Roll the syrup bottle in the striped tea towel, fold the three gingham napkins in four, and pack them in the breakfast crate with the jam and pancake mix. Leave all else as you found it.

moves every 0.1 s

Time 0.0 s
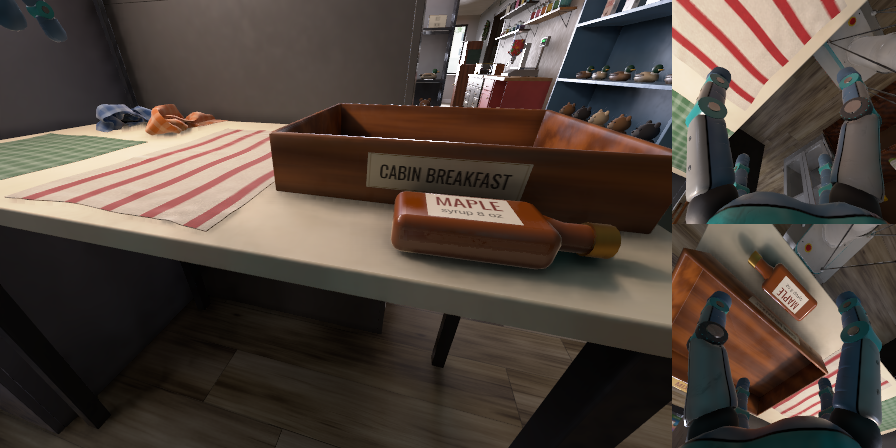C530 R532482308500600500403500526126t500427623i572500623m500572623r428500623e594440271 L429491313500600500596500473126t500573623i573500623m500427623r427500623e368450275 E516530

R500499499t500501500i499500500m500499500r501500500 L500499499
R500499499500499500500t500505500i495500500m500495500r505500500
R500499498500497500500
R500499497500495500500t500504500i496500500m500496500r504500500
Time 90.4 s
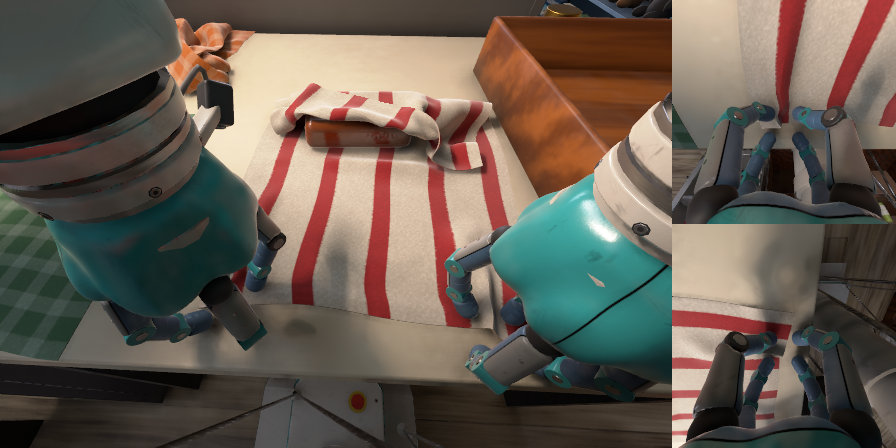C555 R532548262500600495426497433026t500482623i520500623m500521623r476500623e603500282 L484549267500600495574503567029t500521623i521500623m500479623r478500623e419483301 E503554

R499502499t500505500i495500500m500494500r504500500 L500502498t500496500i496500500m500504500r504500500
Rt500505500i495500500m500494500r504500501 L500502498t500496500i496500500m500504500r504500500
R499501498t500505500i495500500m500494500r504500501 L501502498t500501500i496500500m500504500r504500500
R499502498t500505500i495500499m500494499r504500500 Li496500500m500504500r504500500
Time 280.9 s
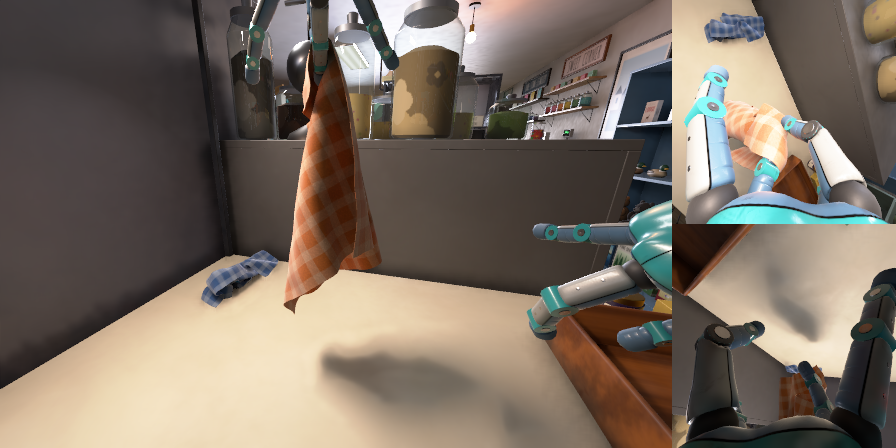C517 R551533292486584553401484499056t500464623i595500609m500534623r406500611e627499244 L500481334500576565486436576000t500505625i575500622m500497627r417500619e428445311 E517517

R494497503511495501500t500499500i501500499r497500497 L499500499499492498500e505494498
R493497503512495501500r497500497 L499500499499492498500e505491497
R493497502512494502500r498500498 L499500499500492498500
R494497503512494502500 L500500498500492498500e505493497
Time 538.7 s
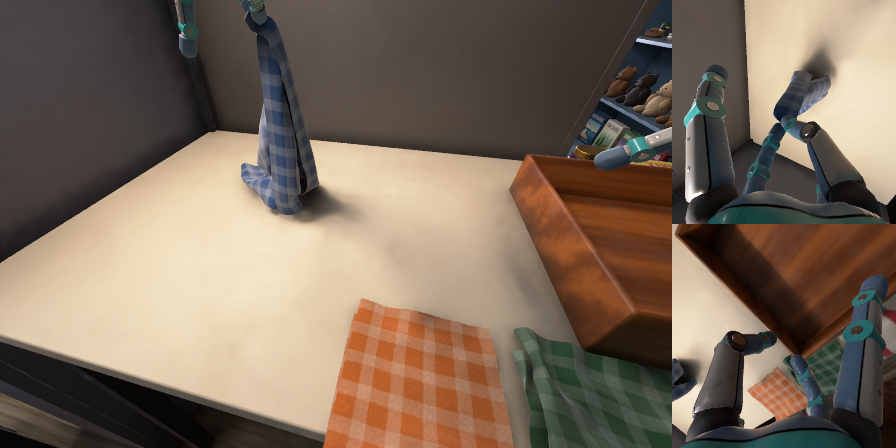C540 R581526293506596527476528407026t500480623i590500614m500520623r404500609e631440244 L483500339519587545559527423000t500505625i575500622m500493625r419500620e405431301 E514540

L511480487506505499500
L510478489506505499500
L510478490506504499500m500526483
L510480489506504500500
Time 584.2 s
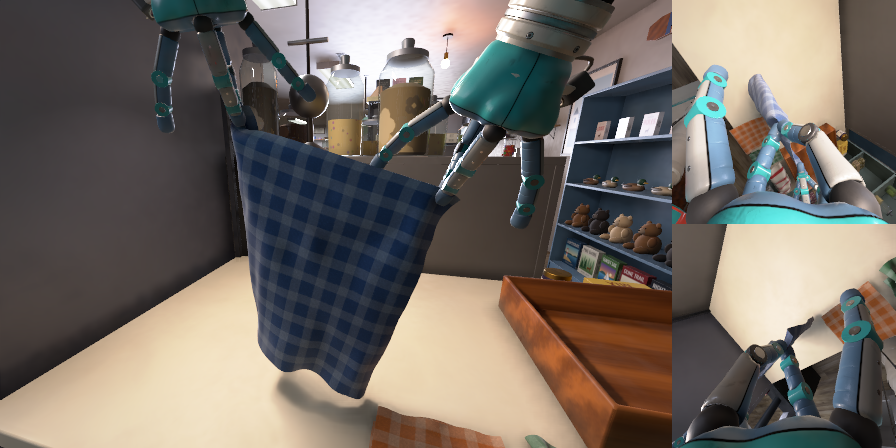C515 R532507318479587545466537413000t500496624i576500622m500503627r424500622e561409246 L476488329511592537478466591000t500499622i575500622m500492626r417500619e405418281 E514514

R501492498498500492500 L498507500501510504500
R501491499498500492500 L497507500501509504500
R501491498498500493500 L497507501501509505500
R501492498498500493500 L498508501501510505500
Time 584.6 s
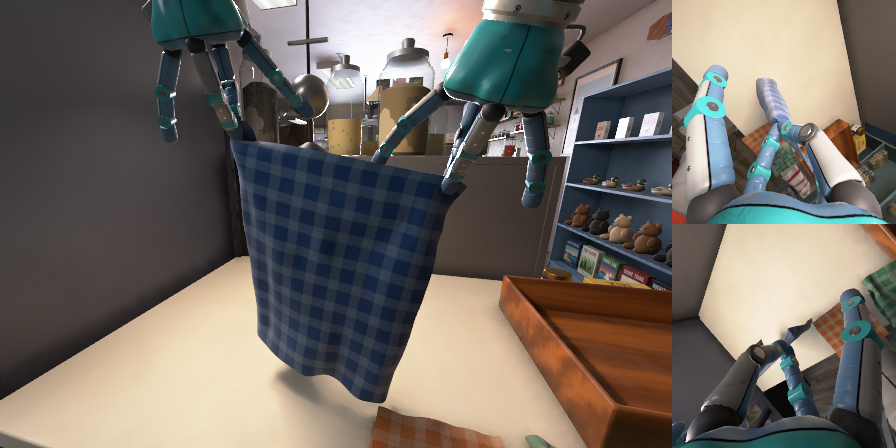C514 R533504317489590542470538412000t500496624i576500622m500503627r424500622e554408243 L475492330511592537494464593000t500499622i575500622m500492626r417500619e405420282 E514514

R501493498498500492500 L498509501501509504500
R501492499498500492500e487500496 L498509501501509504500
R500491499498500492500e490500497 L498508501501509505500
R500492498497500492500 L499508501501509505500
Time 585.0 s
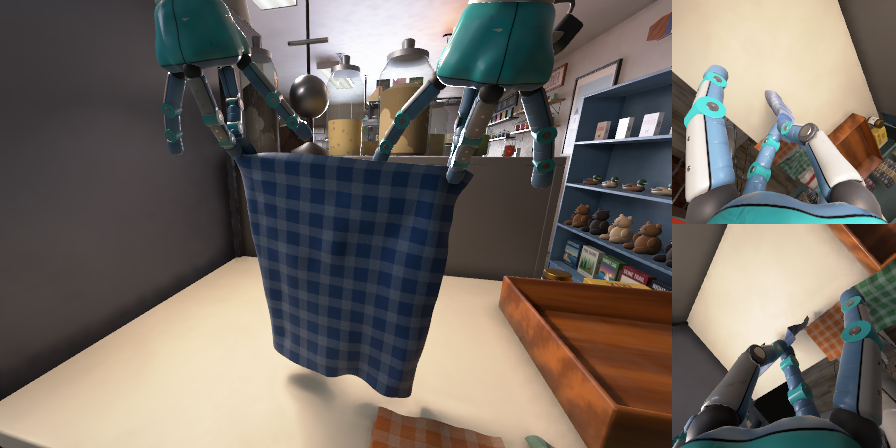C514 R533502317500592539475538411000t500496624i576500622m500503627r424500622e548408241 L474496330509593536509463592000t500499622i575500622m500492626r417500619e405422284 E514514

R500493498497500492500 L499509501502510504500
R500493499498500493500 L498509500501509504500
R500495499499500496500
hold
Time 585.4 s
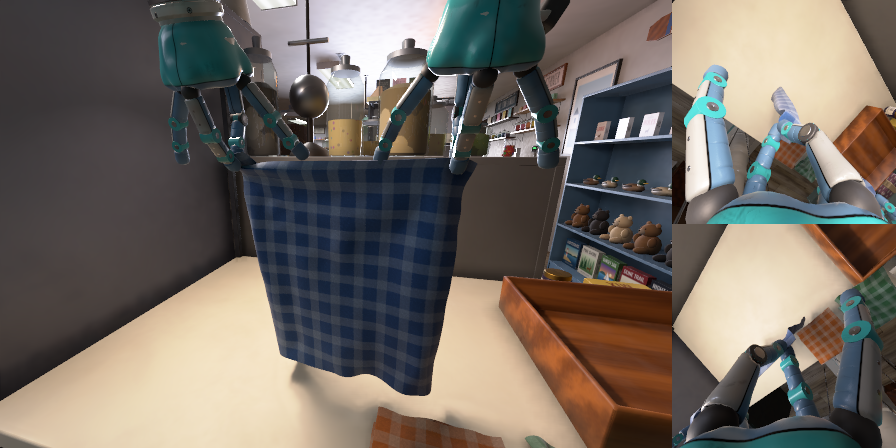C515 R533499317509593536478537410000t500496624i576500622m500503627r424500622e543409239 L474500331509593536522463590000t500499622i575500622m500492626r417500619e406423286 E514514

L500498500501500500500
hold
L499499499500500500500
hold
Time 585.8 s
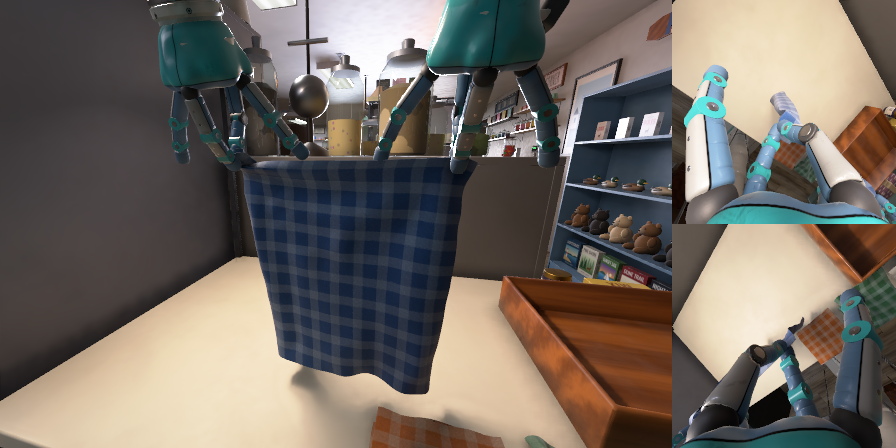C515 R533499317509593536478537410000t500496624i576500622m500503627r424500622e543409239 L474500331509593537522462590000t500499622i575500622m500492626r417500619e406423286 E514514

hold
hold
hold
hold
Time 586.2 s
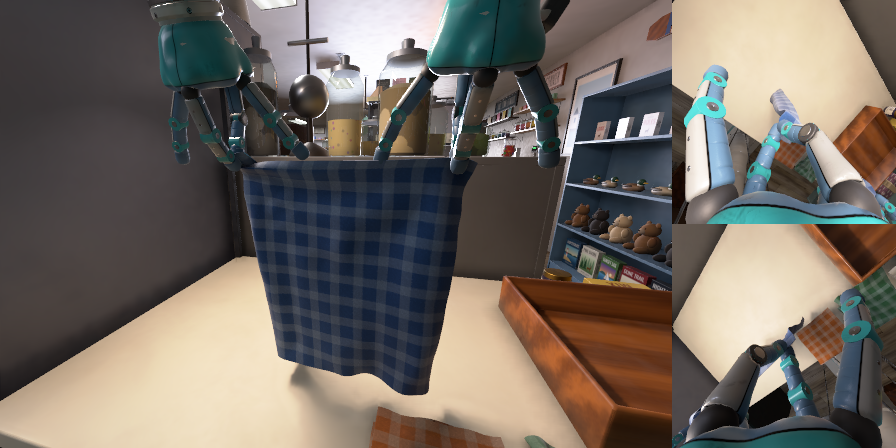C515 R533499317509593536478537410000t500496624i576500622m500503627r424500622e543409239 L474500331509593536522463590000t500499622i575500622m500492626r417500619e406423286 E514514

hold
hold
hold
hold
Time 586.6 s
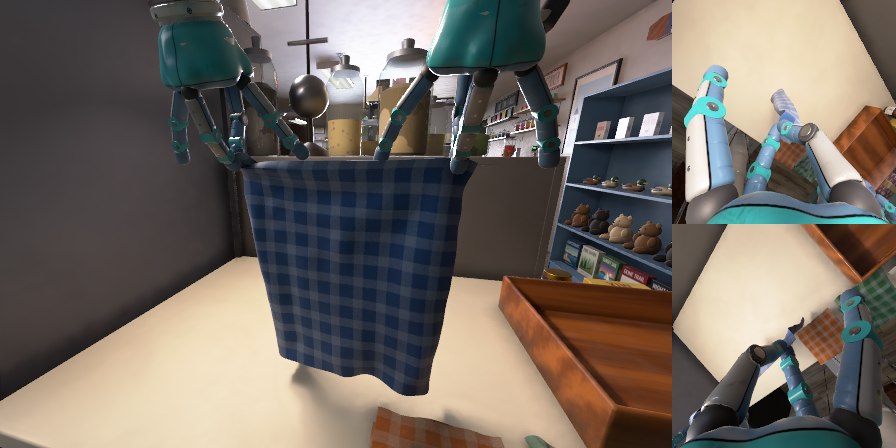C515 R533499317509593536478537410000t500496624i576500622m500503627r424500622e543409239 L474500331509593536522463590000t500499622i575500622m500492626r417500619e406423286 E514514

hold
R500498499500501500500e504500501 L500499500499495499500
R500498499500502501500e505500501 L500498500497490497500
R500499499501503501500e504500501 L501498500496488497500
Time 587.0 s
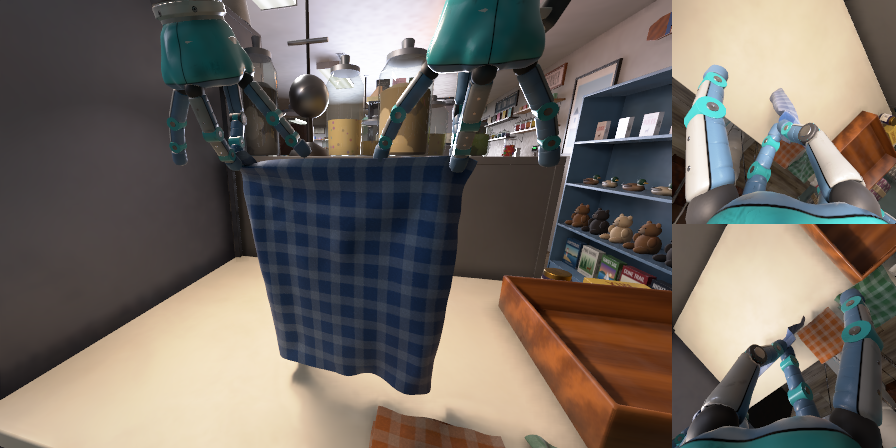C515 R533499317509593536476537410000t500496624i576500622m500503627r424500622e544408240 L474500331508594535512465593000t500499622i575500622m500492626r417500619e406423286 E514514

R500499500501504501500 L501498500496487497500
R500498500500503501500 L501498501497487497500
R500498500500503501500e504499502 L500498501497487497500
R499498499500503501500e505499502 L500498500497488497500
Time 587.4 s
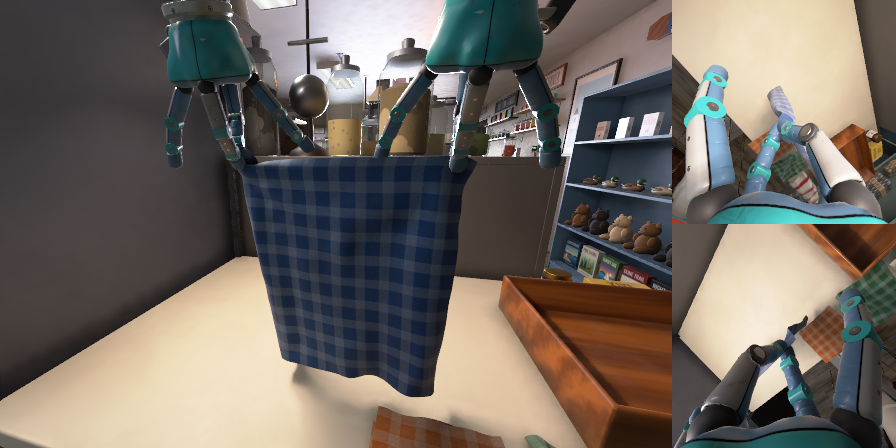C515 R533499317509593536471537412000t500496624i576500622m500503627r424500622e546409240 L474499332506595531492469595000t500499622i575500622m500492626r417500619e408423287 E514514

R499499499500503502500e504500502 L501499500496488496500
R500499499501503501500e503500501 L501499500496487496500
R500498500501503501500 L500498500496487497500
R500498500500503501500 L500498500497488497500
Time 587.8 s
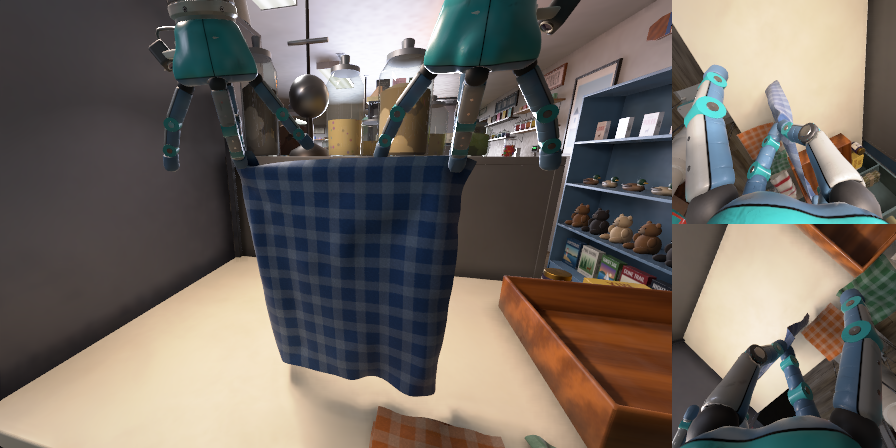C515 R533499317509593536466537414000t500496624i576500622m500503627r424500622e547408241 L474499332505596527473475593000t500499622i575500622m500492626r417500619e409422287 E514514

R500499499500503502500e504500502 L501498500497488497500
R499499499501503501500e505500502 L500498500496487496500
R499498500501503501500 L500498500496487496500
R499498500500503501500 L500499500497487497500
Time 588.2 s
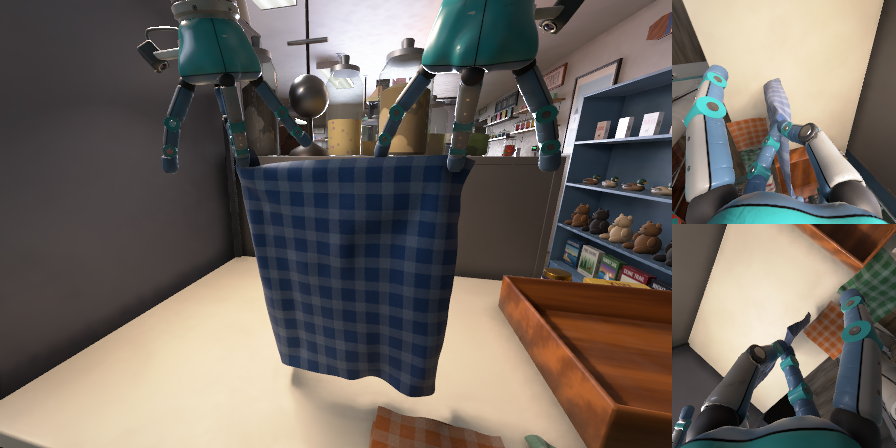C515 R533499317509593537462537415000t500495624i576500622m500503627r424500622e548408241 L475499332506597523455482587000t500499622i575500622m500492626r417500619e410422288 E514514

R500498499500503501500e504500502 L500499500497488498500
R500499499500503501500e506500502 L501498500497488499500
Re505500502 L501498500497488499500
R500498500500502501500 L501498500497488499500
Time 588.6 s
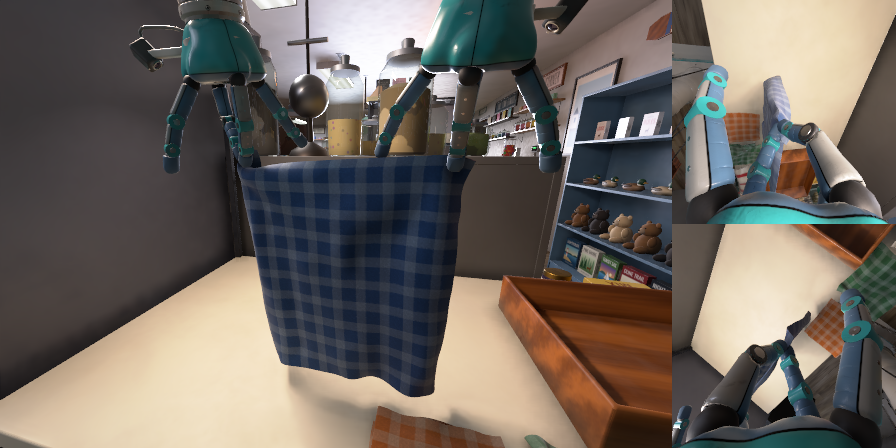C515 R533499317509593536458536417000t500495624i576500622m500503627r424500622e550408242 L475499332504598520439486578000t500500622i575500622m500492626r417500619e412422288 E514514

R500498500501503501500e504500502 L500498500497487498500
R500499499501503501500 L500498500497487498500
R499499499500502501500 L501498500497488498500e506497500
R500498500500502501500e504501502 L500498500497488499500
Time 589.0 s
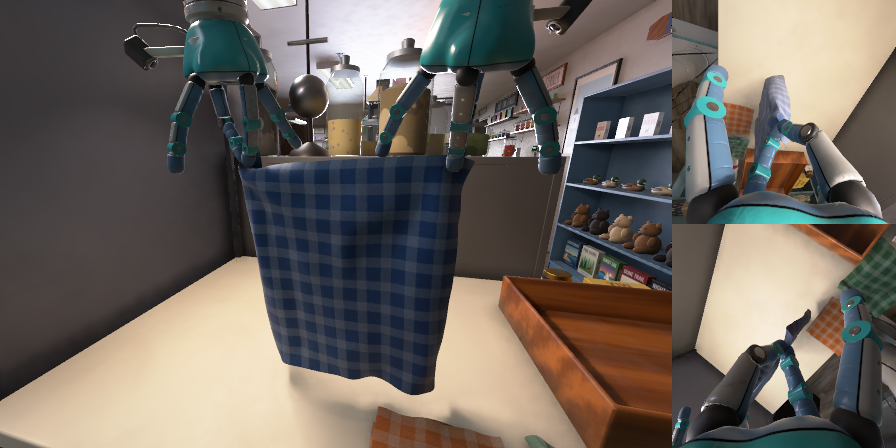C515 R533499318509593536455536419000t500495624i576500622m500503627r424500622e551408243 L475499333503599516425491566000t500500622i575500622m500492626r417500619e414421288 E514514

R500498500500503501500e506501502 L500498500497488499500
R500498499500503501500e505500502 L500498500497488498500
R499498499501502501500e504500502 L500498500497487498500
R499499499501502501500e504500502 L500498500496487499500
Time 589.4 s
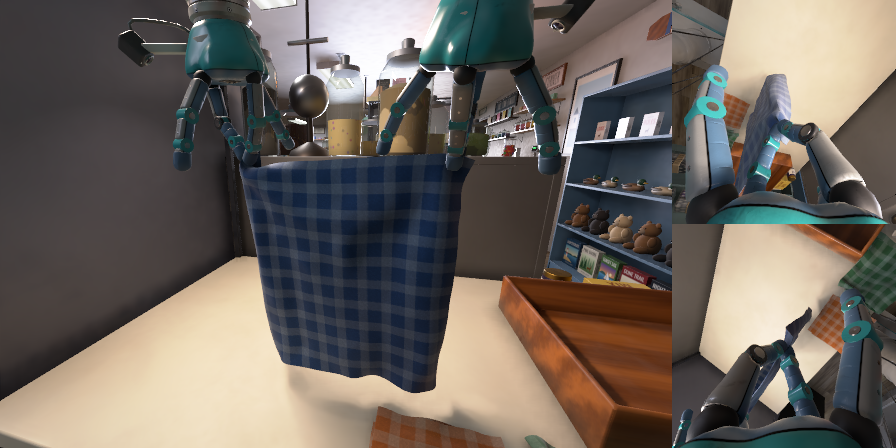C515 R533499318509593537451536421000t500495624i576500622m500503627r424500622e553408243 L475499333502599512414496551000t500500622i575500622m500492626r417500619e416421289 E514514

R500499499500502501500e504501502 L500498500497488499500
R500499500500502501500 L500499499498493499500
hold
hold
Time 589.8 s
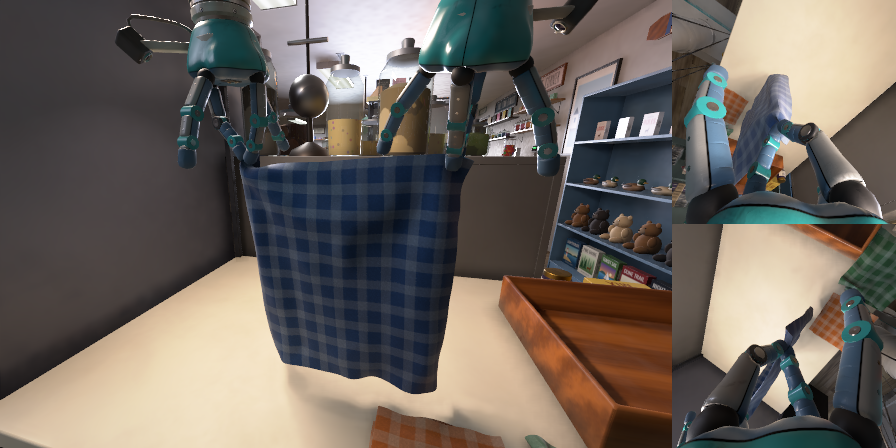C515 R533499318509593536449536422000t500495624i576500622m500503627r424500622e554409244 L475499333502599510410498543000t500500622i575500622m500492626r417500619e417421289 E514514

R500498499 L500498499
hold
hold
hold
hold
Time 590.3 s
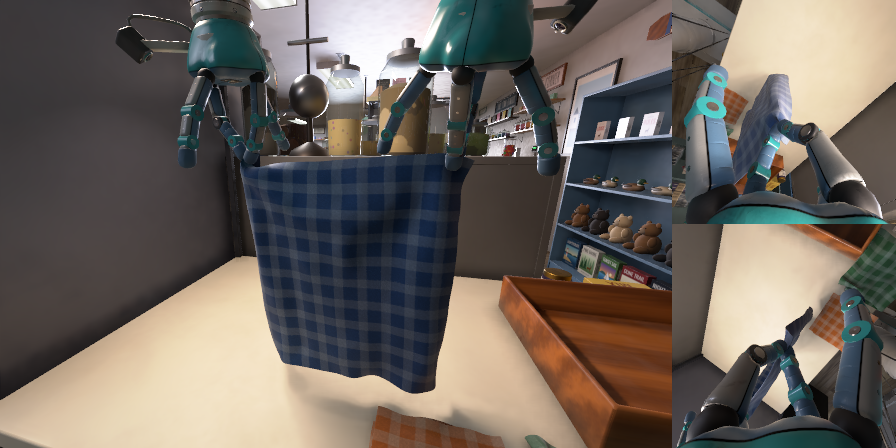C515 R533499318509593536449536422000t500495624i576500622m500503627r424500622e554409244 L475499333502599510410498543000t500500622i575500622m500492626r417500619e417421289 E514514

hold
hold
hold
hold
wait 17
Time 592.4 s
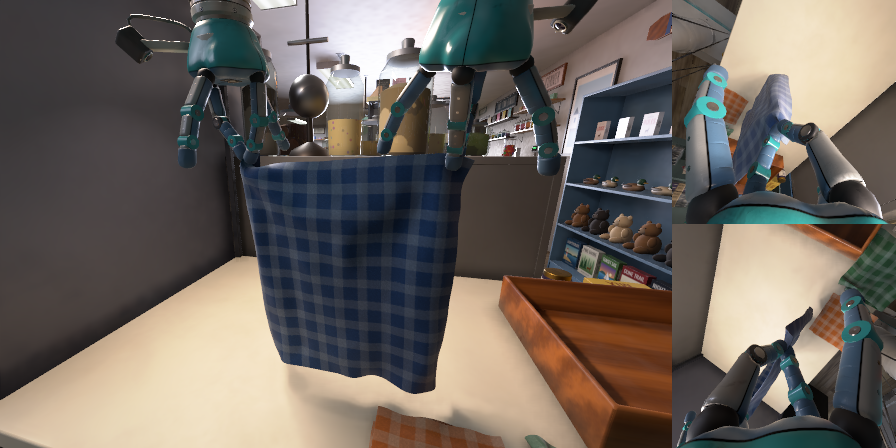C515 R533499318509593536449536422000t500495624i576500622m500503627r424500622e554409244 L475499333502599510410498543000t500500622i575500622m500492626r417500619e417421289 E514514

hold
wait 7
E500512
E500538
E500569
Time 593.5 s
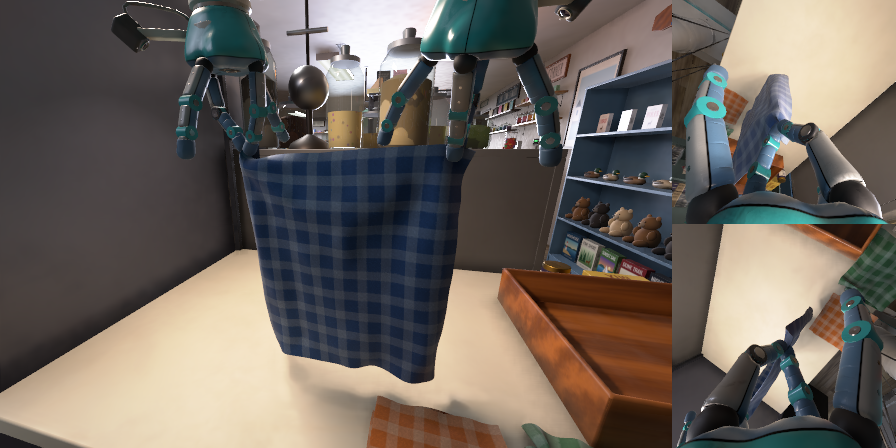C517 R533498318509593536449536422000t500495624i576500622m500503627r424500622e554408244 L475498333502599510410498543000t500500622i575500622m500492626r417500619e417420289 E514517

E500589
E500587
E500564
hold
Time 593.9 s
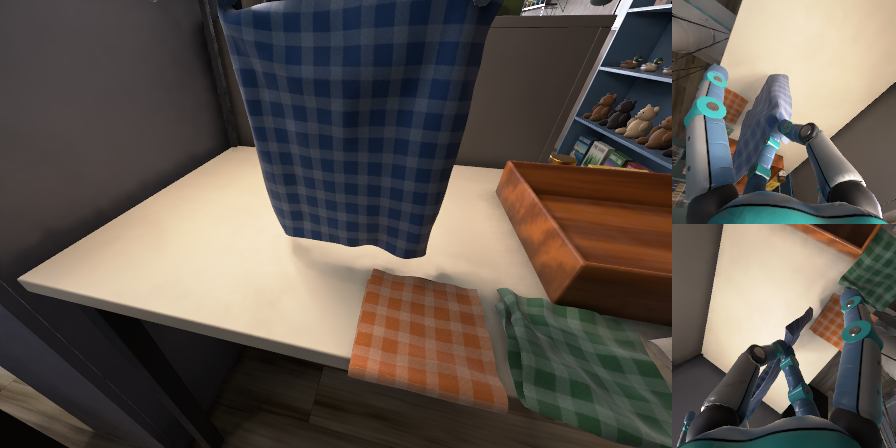C537 R533489320509593536449536422000t500495624i576500622m500503627r424500622e554399246 L475489335502599510410498544000t500500622i575500622m500492626r417500619e417412291 E514537

hold
hold
hold
hold
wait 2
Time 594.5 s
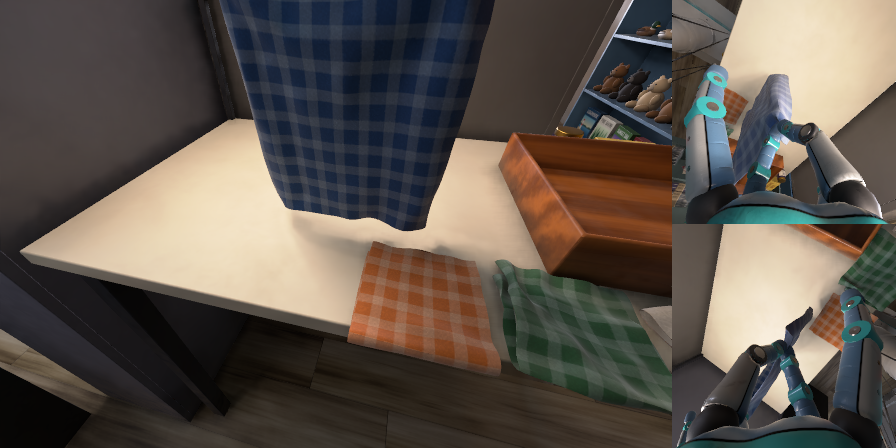C540 R533488320509593536449536422000t500495624i576500622m500503627r424500622e554398246 L475488336502599510410498544000t500500622i575500622m500492626r417500619e417411292 E514540

R500502500500499499500 L500503500
R501506501500498499500e504504507 L500507500
R501509502500497499500e507505509 L500509501
R501509503500497499500e506506509 L500509502
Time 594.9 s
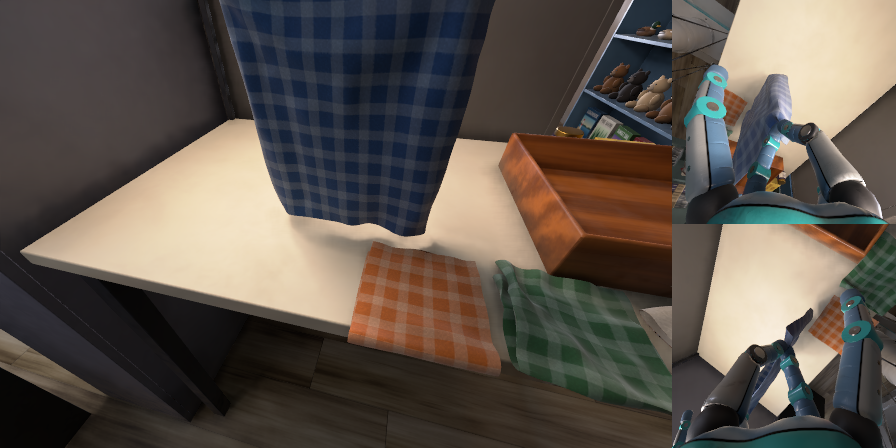C540 R533492321509593536452536420000t500495624i576500622m500503627r424500622e556400248 L476492336502599510410498544000t500500622i575500622m500492626r417500619e417411293 E514540

R501508503500498499500e504506509 L500509502
R501508504500498499500 L500509503
R501508504500497499500 L501508503
R502509504500497499500e505508509 L501509503
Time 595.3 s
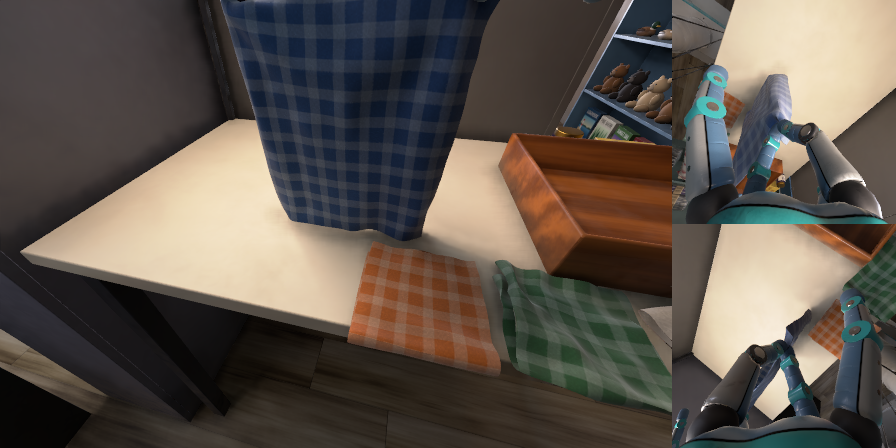C540 R534496323509593537456537418000t500495624i576500622m500503627r424500622e557402252 L476496338502599510410498544000t500500622i575500622m500492626r417500619e418413295 E514540

R502509504500497499500e505508509 L501509503
R502509505e502507508 L501509504
R501508506500499500500e499507508 L500509505
R501509506 L500510505
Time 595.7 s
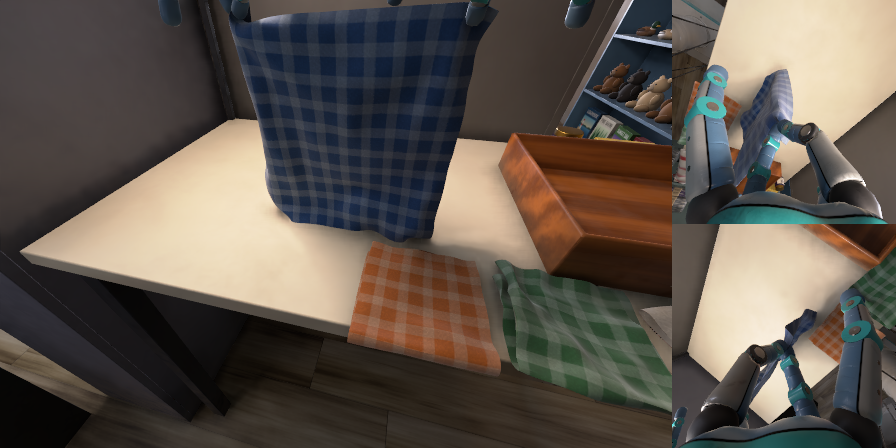C540 R535500326509593537458537417000t500495624i576500622m500503627r424500622e558405256 L476501340502600510410498544000t500500622i575500622m500492626r417500619e420416297 E514540

R502509506 L501509506
R503509507 L502509507
R503509508 L502509508
R502510509 L502509508
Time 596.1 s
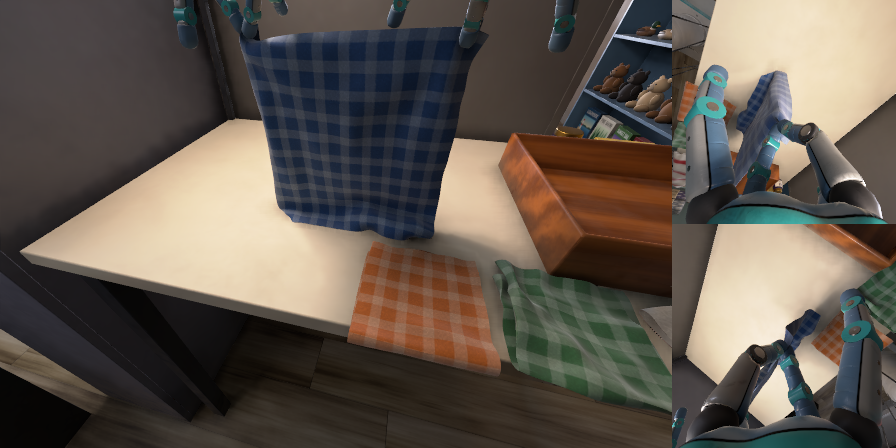C540 R536505330509593536458537417000t500495624i576500622m500503627r424500622e558409259 L477505343502599510410498544000t500500622i575500622m500492626r417500619e422418299 E514540

R502510509 L502510509
R503510509e504512511 L502509510501499500500
R503509509e509513512 L502509510
R503509510e511515513 L502509510
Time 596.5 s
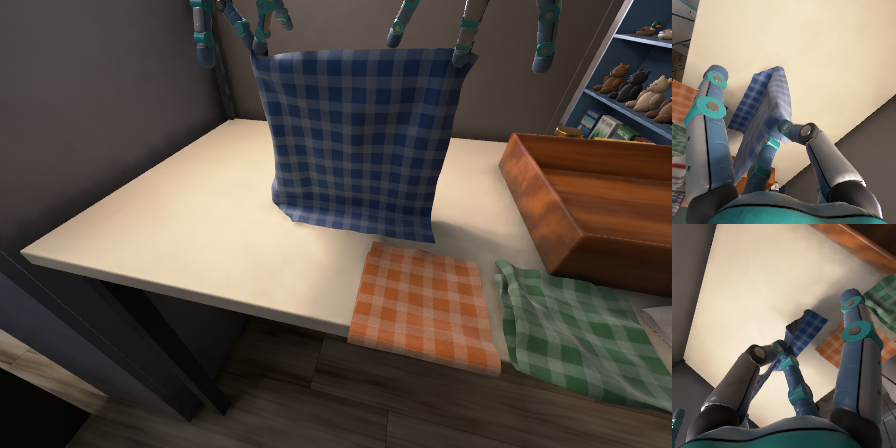C540 R537510334509593536458536417000t500495624i576500622m500503627r424500622e560414264 L478510348502599510410498543000t500500622i575500622m500492626r417500619e425422302 E514540

R503509510e511515512 L502510510
R503510509e510516512 L502509511
R502509509e510516511 L502509510
R502509509 L503509509
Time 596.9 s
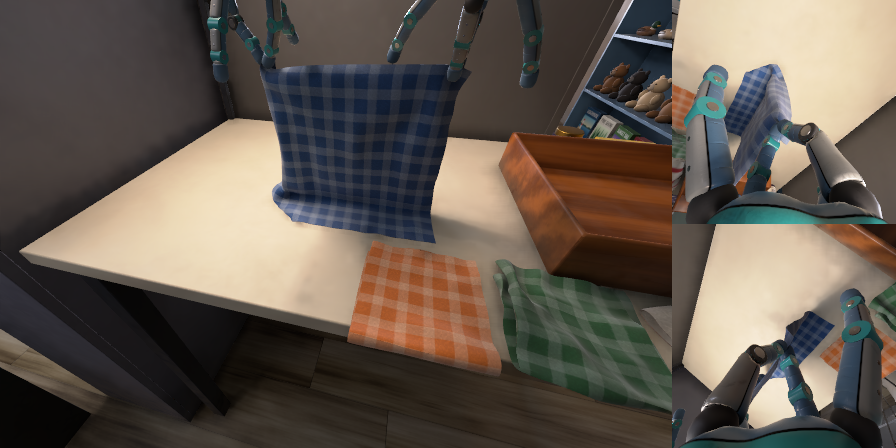C540 R538514339509593536458536417000t500495624i576500622m500503627r424500622e564421269 L479515353502599510410498543000t500500622i575500622m500492626r417500619e427426305 E514540

R502509509 L502510509
R502510508 L502509509
R502510507500499499500 L502509508
R502509507e504514508 L502509507
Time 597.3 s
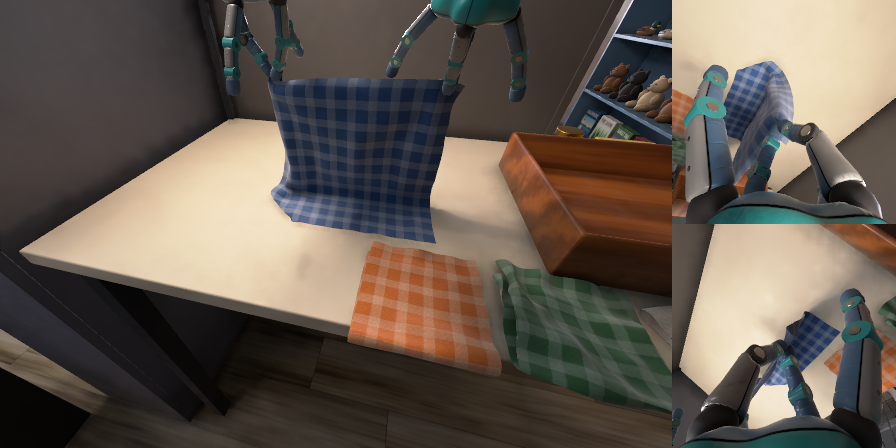C540 R539519342509593536459537417000t500495624i576500622m500503627r424500622e565426272 L480519357502599510410498543000t500500622i575500622m500492626r417500619e430431308 E514540

R502508507e507515508 L501509507
R503509508e506515507 L501508508
R502509508 L502509507
R502509507 L502509507
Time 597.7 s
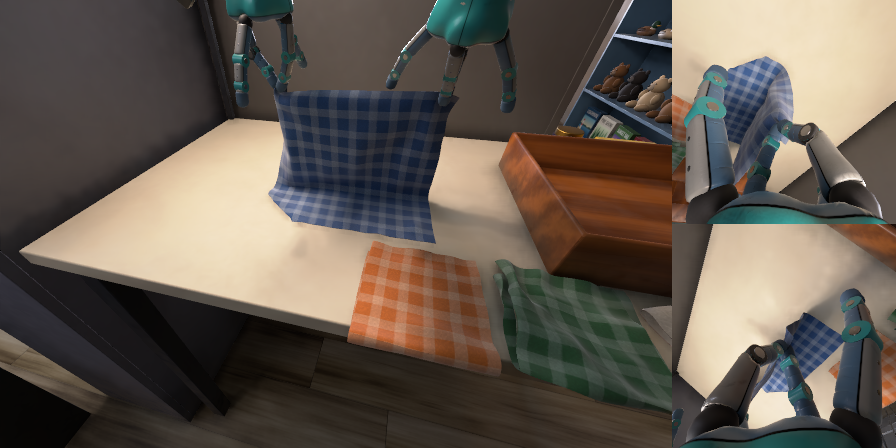C540 R540523346509593536459537417000t500495624i576500622m500503627r424500622e567432275 L481524360502599510410498543000t500500622i575500622m500492626r417500619e432435310 E514540

R502509506 L501509507
R502509506 L501509507
R502509507 L502509507
R502509507 L501509507
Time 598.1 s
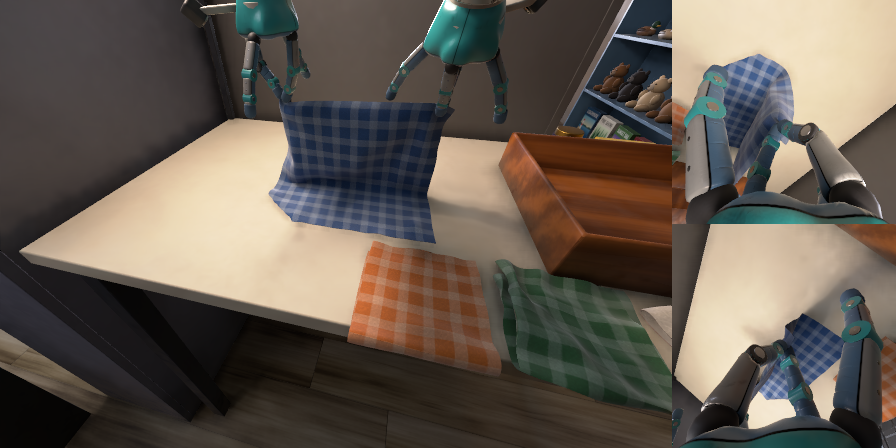C540 R541528349509593536459537417000t500495624i576500622m500503627r424500622e567438277 L482528364502599510410498543000t500500622i575500622m500492626r417500619e435440311 E514540

R501509506 L501508506
R501508506 L501509506
R501508506 L502508506
R502508505 L501508506
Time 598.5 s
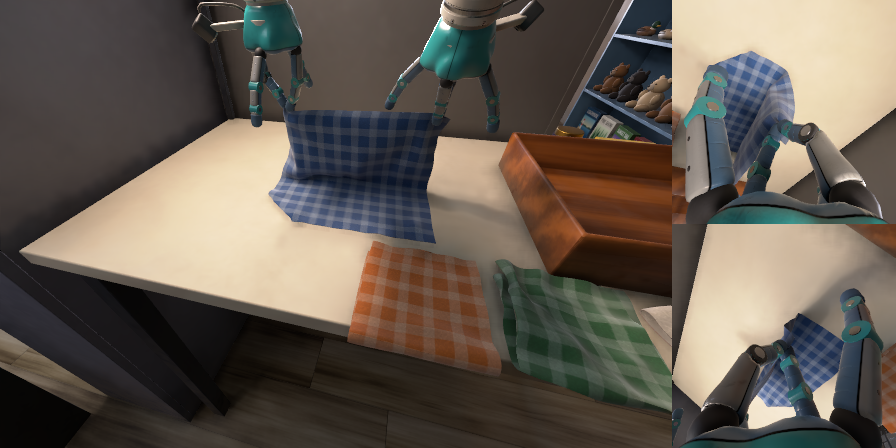C540 R541532352509593536459537417000t500495624i576500622m500503627r424500622e567443279 L483533367502599510410498543000t500500622i575500622m500492626r417500619e437445313 E514540

R501505503 L501504503
L500501500
hold
hold
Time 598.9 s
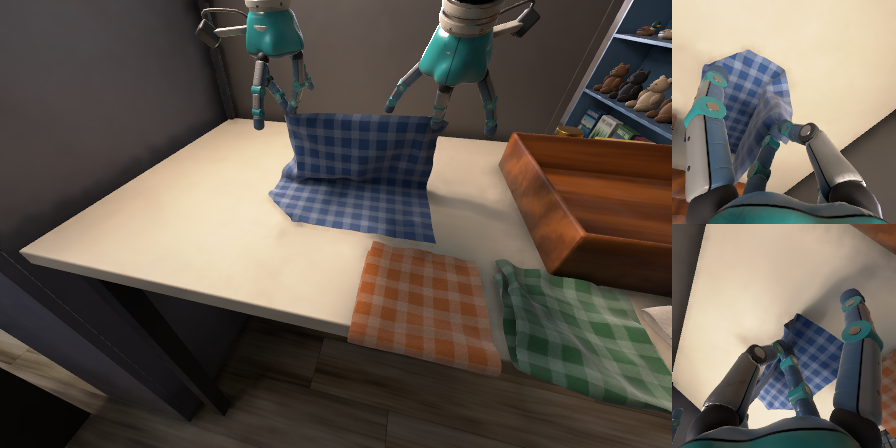C540 R542533353509593536459537417000t500495624i576500622m500503627r424500622e566445279 L483534367503599510410498543000t500500622i575500622m500492626r417500619e438447313 E514540

hold
hold
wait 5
R500490499 L500489499
R500481499 L500481499
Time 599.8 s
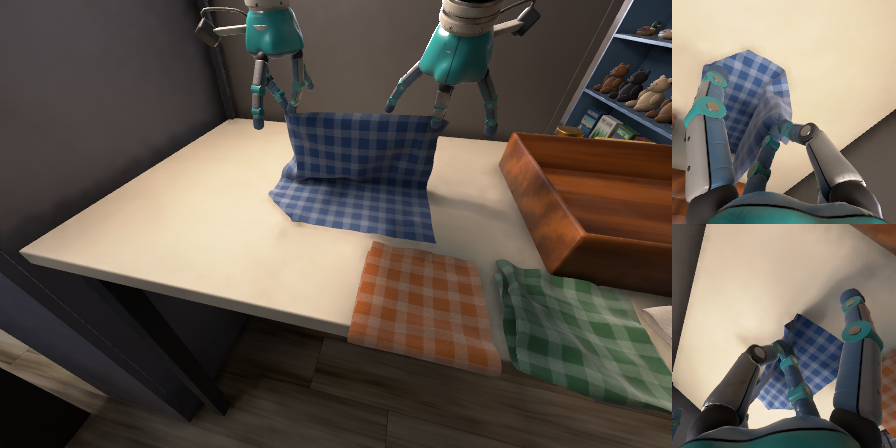C540 R542532353509593536459537417000t500495624i576500622m500503627r424500622e567444279 L483532367502599510410498543000t500500622i575500622m500492626r417500619e438446313 E514540

R500477499 L500477499
R500477500 L500478499499500500500
R500479500 L500479500
R501479500 L500479501
